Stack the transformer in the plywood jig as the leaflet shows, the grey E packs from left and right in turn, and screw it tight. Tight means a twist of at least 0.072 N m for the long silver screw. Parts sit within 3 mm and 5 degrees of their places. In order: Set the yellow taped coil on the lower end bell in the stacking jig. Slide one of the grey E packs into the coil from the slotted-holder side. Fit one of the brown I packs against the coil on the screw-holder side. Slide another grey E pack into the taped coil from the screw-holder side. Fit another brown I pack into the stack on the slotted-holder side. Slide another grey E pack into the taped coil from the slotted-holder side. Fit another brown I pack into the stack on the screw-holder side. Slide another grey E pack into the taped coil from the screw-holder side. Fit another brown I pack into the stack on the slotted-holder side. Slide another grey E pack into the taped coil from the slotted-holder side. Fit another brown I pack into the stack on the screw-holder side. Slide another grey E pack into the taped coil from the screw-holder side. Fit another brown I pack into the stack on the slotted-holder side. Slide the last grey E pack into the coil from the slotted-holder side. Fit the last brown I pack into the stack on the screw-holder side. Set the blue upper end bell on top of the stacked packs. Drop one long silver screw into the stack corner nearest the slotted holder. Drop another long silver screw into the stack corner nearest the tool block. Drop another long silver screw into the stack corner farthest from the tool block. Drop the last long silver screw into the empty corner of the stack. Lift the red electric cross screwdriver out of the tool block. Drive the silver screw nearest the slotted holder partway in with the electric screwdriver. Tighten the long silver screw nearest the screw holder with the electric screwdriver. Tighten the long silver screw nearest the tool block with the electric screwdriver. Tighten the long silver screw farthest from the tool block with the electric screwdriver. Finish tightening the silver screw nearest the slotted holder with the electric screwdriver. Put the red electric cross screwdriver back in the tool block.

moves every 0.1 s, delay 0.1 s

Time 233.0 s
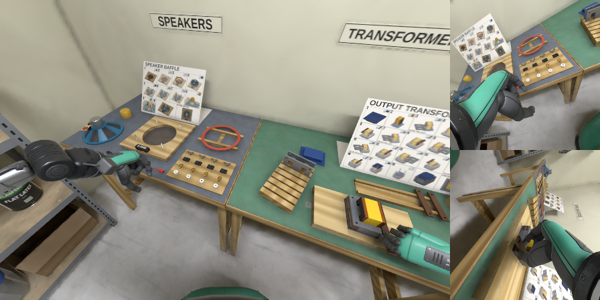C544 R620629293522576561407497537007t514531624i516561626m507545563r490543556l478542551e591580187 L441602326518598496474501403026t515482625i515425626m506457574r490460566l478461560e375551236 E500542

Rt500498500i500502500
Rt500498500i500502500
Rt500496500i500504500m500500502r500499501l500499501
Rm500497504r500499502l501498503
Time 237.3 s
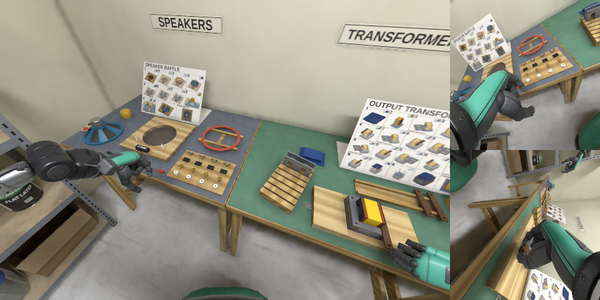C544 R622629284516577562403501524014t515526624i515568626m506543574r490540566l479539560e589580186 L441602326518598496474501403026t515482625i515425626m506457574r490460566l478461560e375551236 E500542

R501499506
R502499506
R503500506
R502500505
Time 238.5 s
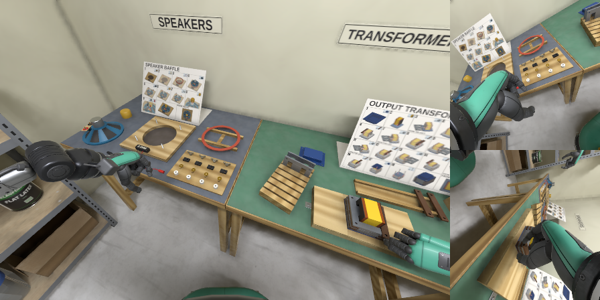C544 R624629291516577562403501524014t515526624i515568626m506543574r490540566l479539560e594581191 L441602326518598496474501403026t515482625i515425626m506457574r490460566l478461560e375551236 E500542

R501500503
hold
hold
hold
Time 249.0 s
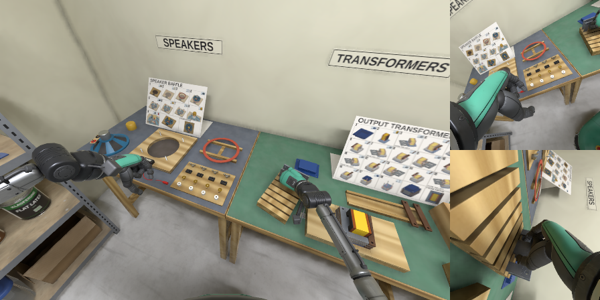C542 R575647365550560562422500563019t515522624i515569625m506543567r490540559l479539554e577603240 L441603329518598496474501403026t515482625i515425626m506457574r490460566l478461560e377556238 E500542

R500491500t501520495i503481495m500500497r500501498l500501498
R500485500t501519495m500501498
R501480499500501501500i503482495r499501499
R502476497t500518495m500501499l500501499
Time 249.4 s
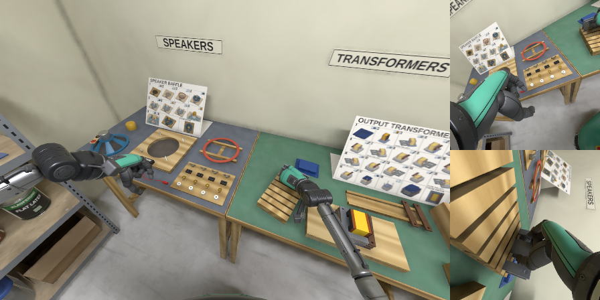C542 R575643365550561562422500563019t516522624i515570625m506544564r491541557l479540552e578603239 L441603329518598496474501403026t515482625i515425626m506457574r490460566l478461560e377556238 E500542

R504475493499503504500t500518496m500501499r499501499
R507477488499506508500i502483496r500502499l500501499
R511482483498508511500e495502486
R515486479497510514500e494502483
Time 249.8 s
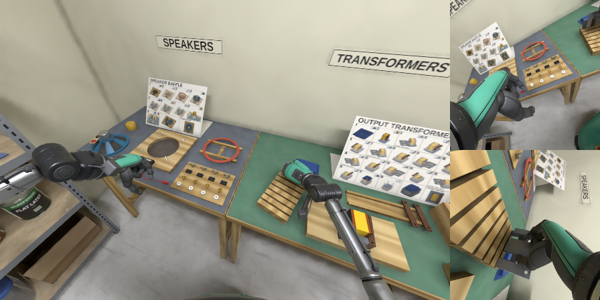C542 R577633361548566558427494568020t516522624i515570625m506545563r490542556l478541551e578603235 L441603329518598496474501403026t515482625i515425626m506457574r490460566l478461560e377556238 E500542

R518488476497511516500e497501482
R521488475497511516500t500516496i503484496e499500482
R523487475496511516500t499515496i502485496
R525487476496511516500t500514497
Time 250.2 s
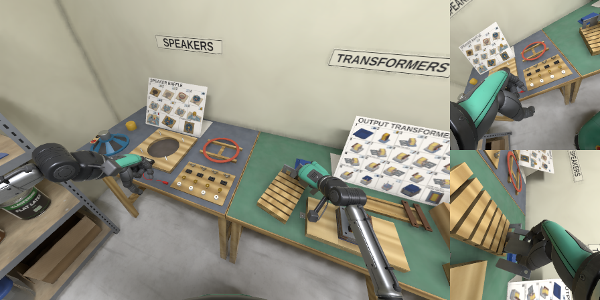C542 R585629351540579547441482579020t516523624i516570626m506545563r490543556l478542551e577603227 L441603329518598496474501403026t515482625i515425626m506457574r490460566l478461560e377556238 E500542

R527487477496510516500
R529487477495510516500t501516496i502485496
R531487477495509517500t500517496i502484496
R532488477495509517500
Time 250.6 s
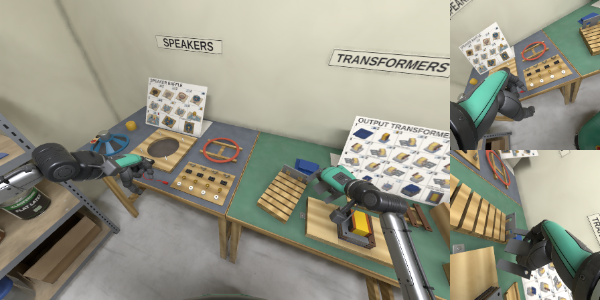C542 R596624340525589537459475588020t515522624i515570625m506545563r490543556l478542551e581601222 L441603329518598496474501403026t515482625i515425626m506457574r490460566l478461560e377556238 E500542

R533489478495509517500t501518496
R534489478494509517500e508497499
R534490479494509516500t501517496
R534492480494509516500
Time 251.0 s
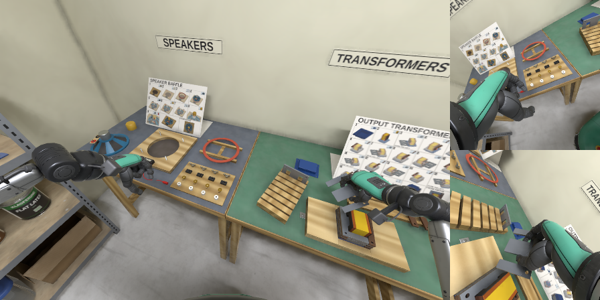C542 R610620330505596528478474594020t515522624i515570625m506545563r490543556l478542551e585600221 L441603329518598496474501403026t515482625i515425626m506457574r490460566l478461560e376556238 E500542

R534495480494509516500
R533498481494509517500
R531500482494510517500
R529503482494510516500
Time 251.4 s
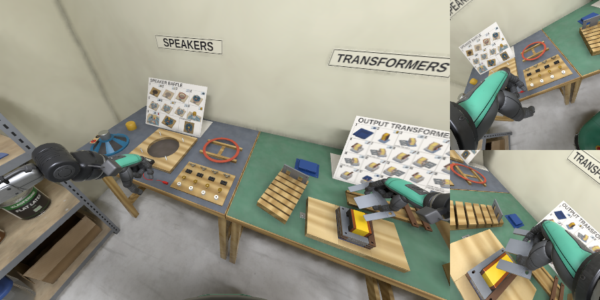C542 R624619322484597520497479598020t515522624i515570625m506545563r490543556l478542551e590597222 L441603329518598496474501403026t515482625i515425626m506457574r490460566l478461560e376556238 E500542

R526507483495510516500
R523511484495510516500
R519516485495510515500
R514521486496511515500
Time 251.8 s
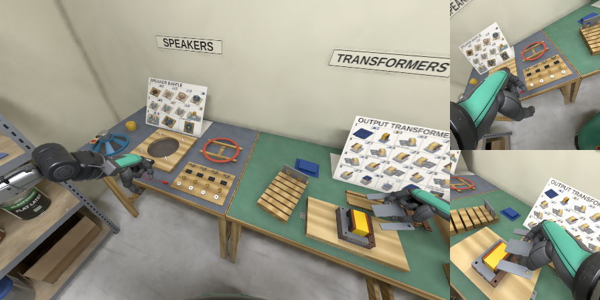C542 R634623314464592517516489598020t514522624i515570625m506545563r490543556l478542551e593596224 L441603329518598496474501403026t515482625i515425626m506457574r490460566l478461560e377556238 E500542

R509525487497511515500t502516496i502485496
R504529488498511514500
R501528491499509511500
R499524494499507507500
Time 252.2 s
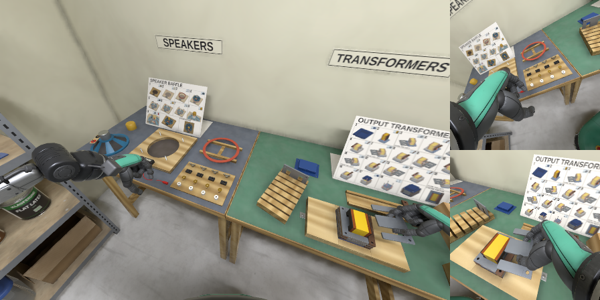C542 R637634309448583521533498594020t514522624i515570625m506545563r490543556l478542551e590598225 L441603329518598496474501403026t515482625i515425626m506457574r490460566l478461560e376556238 E500542

R499517497499504504500t503517496i502484496
R500511498
R500505500
hold
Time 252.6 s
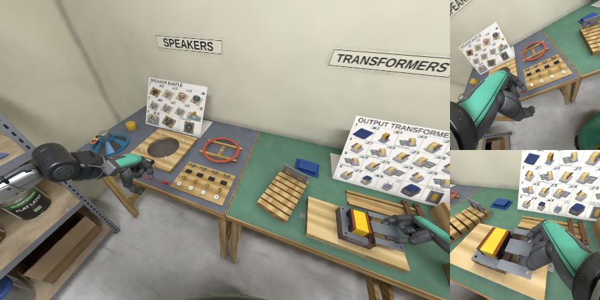C542 R637641308444580523538500592020t514522624i515570625m506545563r490543556l478542551e589598225 L441603329518598496474501403026t515482625i515425626m506457574r490460566l478461560e376556238 E500542

hold
hold
hold
hold
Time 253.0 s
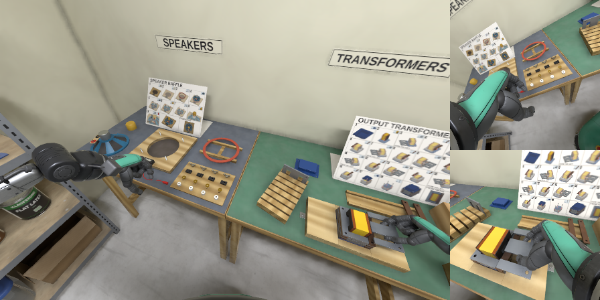C542 R637641308445580523538500592020t515522624i515570625m506545563r490543556l478542551e589598225 L441603329518598496474501403026t515482625i515425626m506457574r490460566l478461560e377556238 E500542

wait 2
R500499499
R499500499
R499501500500501500500
R498502500
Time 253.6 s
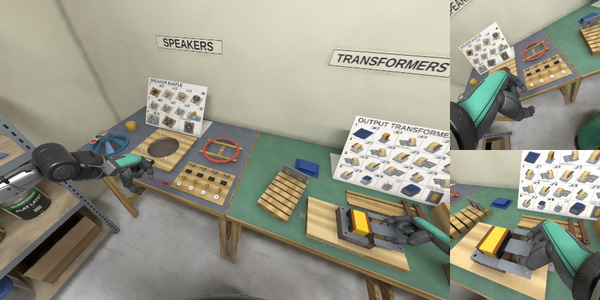C542 R636642308445580523539500592020t515522624i515570625m506545563r490543556l478542551e589598225 L441603329518598496474501403026t515482625i515425626m506457574r490460566l478461560e376556238 E500542

R497502501
R496501501
R496500502
R496499501
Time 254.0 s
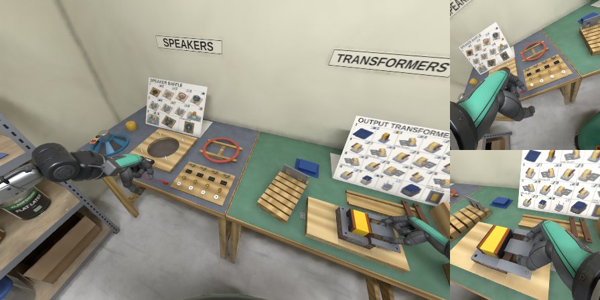C542 R635643309445580523539500592020t515522624i515570625m506545563r490543556l478542551e587599225 L441603329518598496474501403026t515482625i515425626m506457574r490460566l478461560e376556238 E500542

R495499502
R495499502
R495499502
R495499501
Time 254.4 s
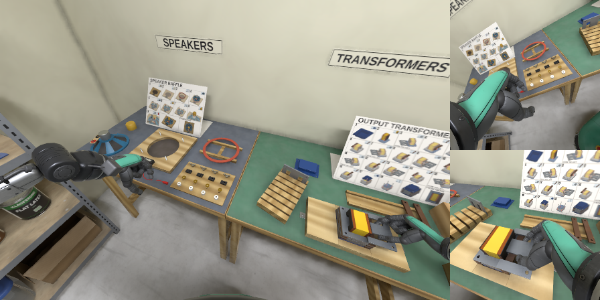C542 R633643309445580523539500592020t515522624i515570625m506545563r490543556l478542551e586600225 L441603329518598496474501403026t515482625i515425626m506457574r490460566l478461560e377556238 E500542

R494499501
R494499502
R495499502
R495499502
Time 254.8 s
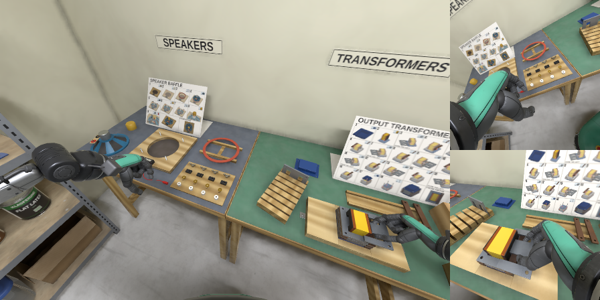C542 R630643310445580523539500592020t515522624i515570625m506545563r490543556l478542551e585600224 L441603329518598496474501403026t515482625i515425626m506457574r490460566l478461560e377556238 E500542

R494499502
R494499502
R494500502
R494500502
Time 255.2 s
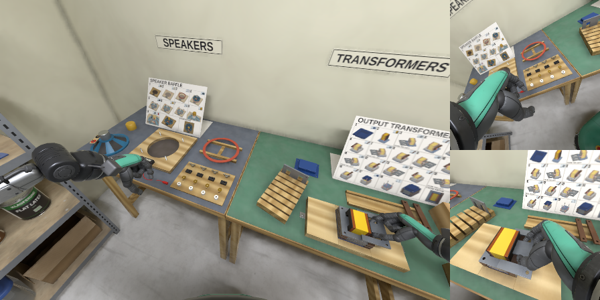C542 R629642311445580523539500592020t513523624i514570625m506545563r490543556l478542551e584600224 L441603329518598496474501403026t515482625i515425626m506457574r490460566l478461560e376556238 E500542

R500499500t504516496i502485496
R503499499
hold
hold
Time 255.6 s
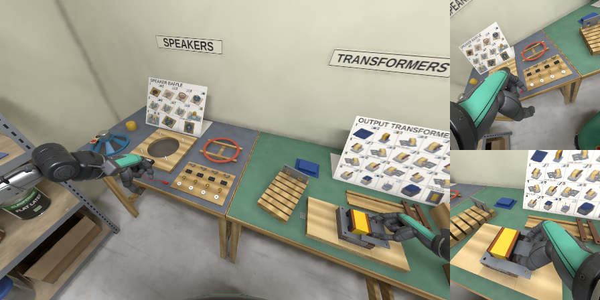C542 R629642311445580523539500592020t515522624i514570625m506545563r490543556l478542551e584600224 L441603329518598496474501403026t515482625i515425626m506457574r490460566l478461560e377556238 E500542

hold
hold
R500500499t502518496i503483496
hold
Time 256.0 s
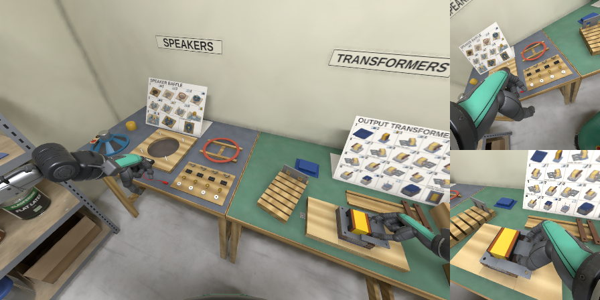C542 R629643311445580523539500592020t515523624i514570625m506545563r490543556l478542551e584600224 L441603329518598496474501403026t515482625i515425626m506457574r490460566l478461560e377556238 E500542

Ri503482495
hold
R500500500
hold
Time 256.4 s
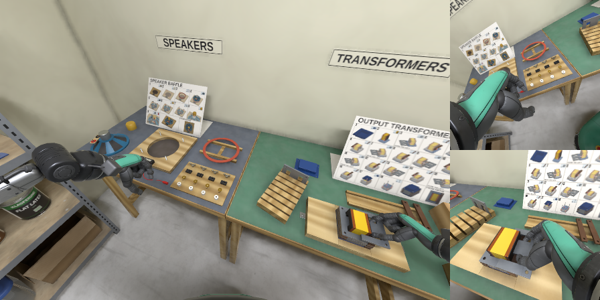C542 R629643311445580523539500592020t515523624i515570625m506545563r490543556l478542551e584600224 L441603329518598496474501403026t515482625i515425626m506457574r490460566l478461560e377556238 E500542

hold
R499500500
R497501501501500500500
R496501501
R496501501
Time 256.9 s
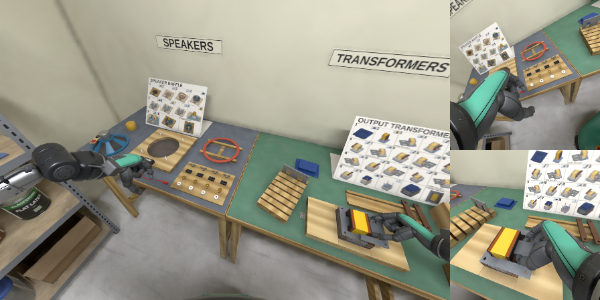C542 R628643311445580524539499592020t516523624i515570625m506545563r490543556l478542551e583601224 L441603329518598496474501403026t515482625i515425626m506457574r490460566l478461560e377556238 E500542

hold
hold
R500499500
hold
hold
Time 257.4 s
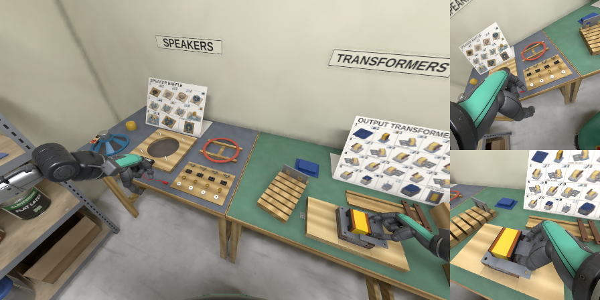C542 R628643311445580524539500592020t515523624i515570625m506545563r490543556l478542551e583601224 L441603329518598496474501403026t515482625i515425626m506457574r490460566l478461560e376556238 E500542

hold
hold
R500499500
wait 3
R499500500t500509498i501491498
R499502500t501500500i500499500
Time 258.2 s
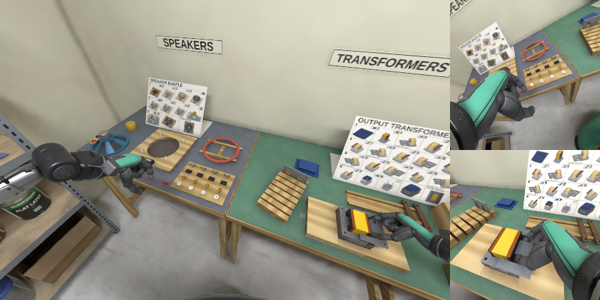C542 R628643311445580524539499592020t515522624i515570625m506545563r490543556l478542551e583601224 L441603329518598496474501403026t515482625i515425626m506457574r490460566l478461560e377556238 E500542

R498502500t500499500i500501500
Rt500498500i500501500
Rt499498500i500502500
Rt499497500i500503500
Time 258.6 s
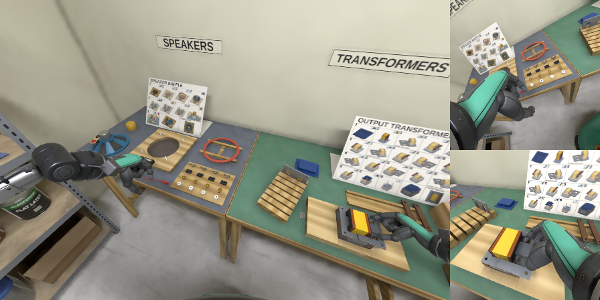C542 R628643311445580524539499592022t516521624i515572625m506545563r490543556l478542551e583601224 L441603329518598496474501403026t515482625i515425626m506457574r490460566l478461560e377556238 E500542

Rt499496500i500504500
R500502500
Rt499496500i500503500
Rt499496500
hold
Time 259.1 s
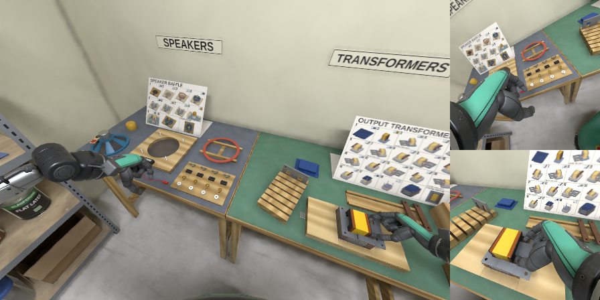C542 R628643312445580524539499592027t516518624i515575625m506545563r490543556l478542551e583601224 L441603329518598496474501403026t515482625i515425626m506457574r490460566l478461560e377556238 E500542

hold
Ri500501500
R500499499t498500500i501500500m500499511r500497510l501498508
R501497498t499505500i500495500r500497509
R503494496500499499500t500511499i501490499m500499505r500499504l501499504
R506494491500496499500t501513498i501488498m500500497r500500497l500500498
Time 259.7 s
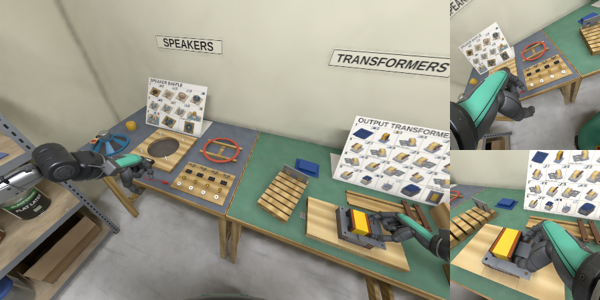C542 R628642311445580524539499592024t515519624i515573625m506544572r490540564l479539558e583601223 L441603329518598496474501403026t515482625i515425626m506457574r490460566l478461560e377556238 E500542

R511496484500494500500t500497500i500504500m500500502r500500502l500500502
R514500481500494500500m500499503r500500502l500499503
R515504482500494500500r500501503l500499502
R514507486500495500500t500497501m500501502r500500502l500500501
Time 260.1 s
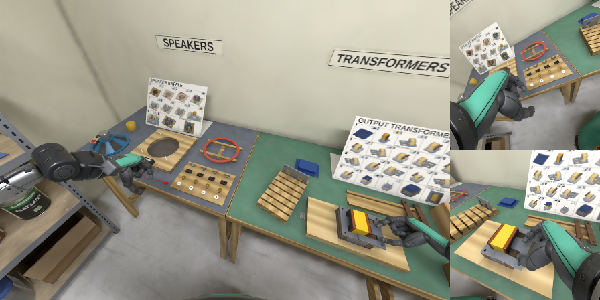C542 R633641304444580519531499595023t515520624i516573625m506543573r490540565l479539559e589598222 L441603329518598496474501403026t515482625i515425626m506457574r490460566l478461560e377556238 E500542

R511508491500497500500m500501501
R506508495
R502506498i499501500
R501503500i499500500
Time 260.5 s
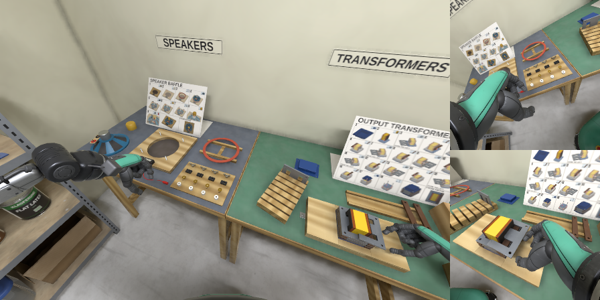C542 R636644300443580517528499596025t515519624i515575625m506544574r490540566l478539560e591597223 L441603329518598496474501403026t515482625i515425626m506457574r490460566l478461560e377556238 E500542

R500501500
hold
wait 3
R499500500
R498500501
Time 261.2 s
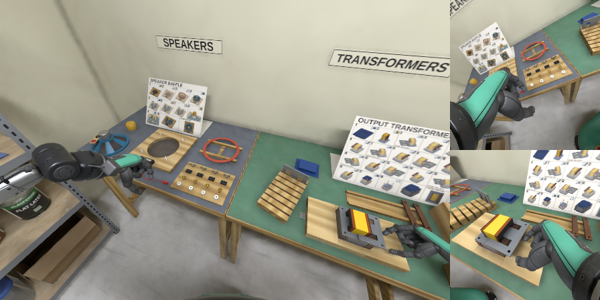C542 R636645301443580517528499596025t515519625i515575625m506544574r490540566l478539560e591597223 L441603329518598496474501403026t515482625i515425626m506457574r490460566l478461560e377556238 E500542

R497499501
R496499501499499500500
R495500502
R495499503
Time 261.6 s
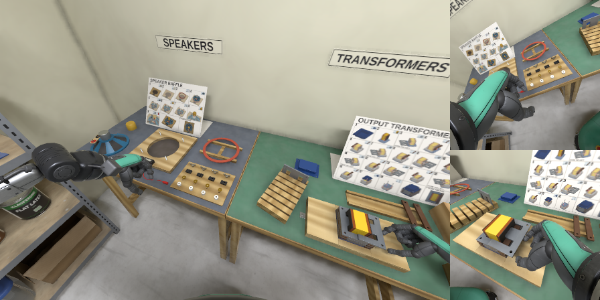C542 R635645301443581516527500596025t515519625i515575625m506544574r490540566l478539560e590597223 L441603329518598496474501403026t515482625i515425626m506457574r490460566l478461560e377556238 E500542

R494499502
R494499502
R494500502i501500501
R494500502
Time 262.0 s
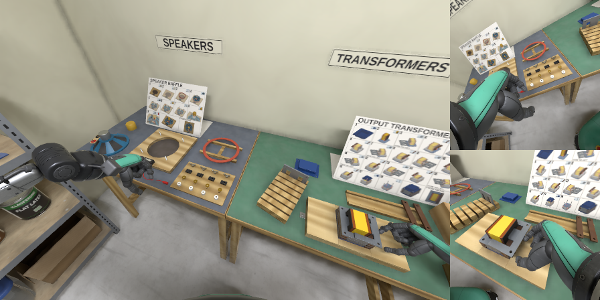C542 R632645302443581516527500596025t515519625i515575625m506544574r490540566l478539560e589598222 L441603329518598496474501403026t515482625i515425626m506457574r490460566l478461560e377556238 E500542

R494499502500500501500
R494499502
R495499502
R495499502i500499499
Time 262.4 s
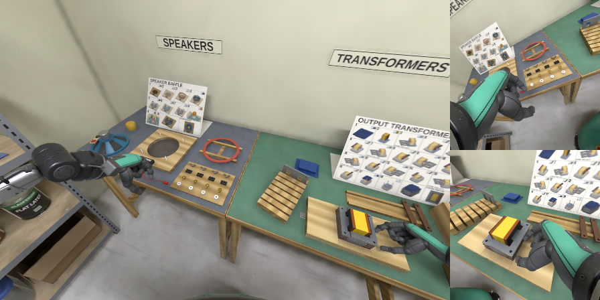C542 R630644303442580516527500596026t515519625i515575626m506544574r490540566l478539560e588599222 L441603329518598496474501403026t515482625i515425626m506457574r490460566l478461560e377556238 E500542

R495499502
R496500502
hold
R497500501
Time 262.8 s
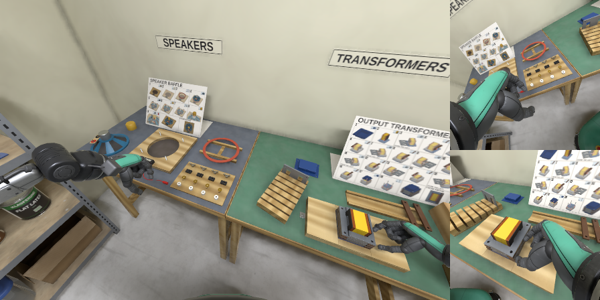C542 R629644304442580516527500596025t515519625i515574625m506544574r490540566l478539560e587599222 L441603329518598496474501403026t515482625i515425626m506457574r490460566l478461560e376556238 E500542

Ri501501500
hold
hold
Ri501501501
hold
R498500501
hold
Ri502501501
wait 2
R498500501t500505500i500494500
R500498500i500493500
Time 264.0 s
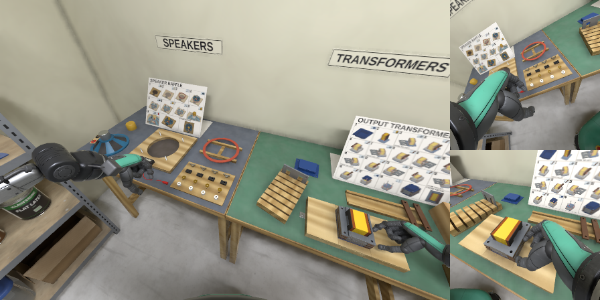C542 R629644304442580516527500596024t515520625i515574626m506544574r490540566l478539560e586599222 L441603329518598496474501403026t515482625i515425626m506457574r490460566l478461560e376556238 E500542

R503493499t500505500
R507488497t500505500
R510485498499502500500t500505499i501493498r500500499
R512485499499506499500t500511498i501488497m500500497r500500497l501500497
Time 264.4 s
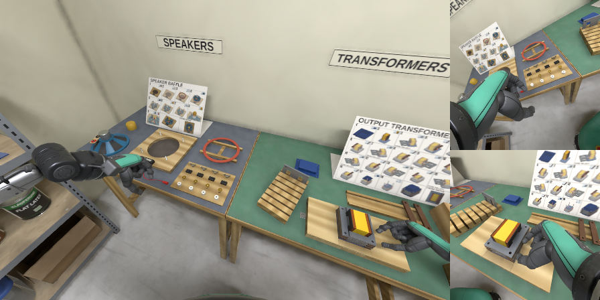C542 R632640303442580516528501596014t515526624i515566625m506544574r490540566l478539560e589598221 L441603329518598496474501403026t515482625i515425626m506457574r490460566l478461560e377556238 E500542

R514491502499511498500t500501500i499500500m500500501r499500500l501500500
R515499504498515498500t500498501i499505501m500500501r500500501l500500501
R517503507497517498500
R518506508497519498500
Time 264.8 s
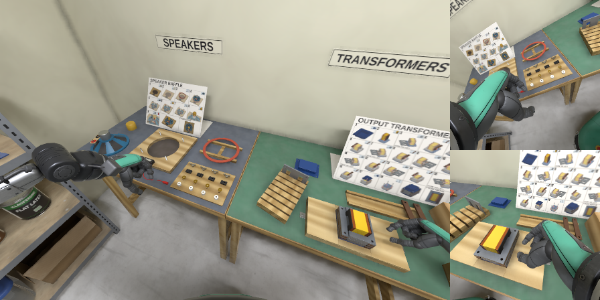C542 R638638305449582525547502588012t515528625i515566625m506544574r490540566l479539560e587599221 L441603329518598496474501403026t515482625i515425626m506457574r490460566l478461560e377556238 E500542

R518506509498520498500t500499500
R519505509498520498500
R520504509498520498500
R520504510498520499500
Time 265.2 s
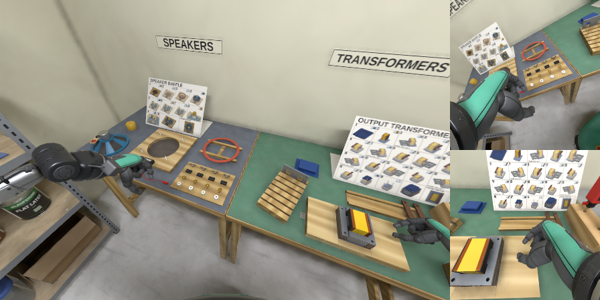C542 R647641309460584536571503571013t515527625i515567625m506544574r490540566l478539560e584600223 L441603329518598496474501403026t515482625i515425626m506457574r490460566l478461560e377556238 E500542

R521503511498520499500
R522503511498520499500e493504518
R522503511498520499500e493504521
R521502511498520499500
